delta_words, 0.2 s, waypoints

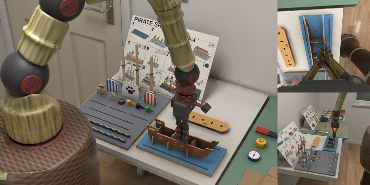R 141 1122 1254, -1 100 0, -51 0 -86, 0. Base. Camera 1207, -1 59 81, 100 2 0

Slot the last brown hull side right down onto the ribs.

R left 1 down 30 near 1 tipright 1 B500500500
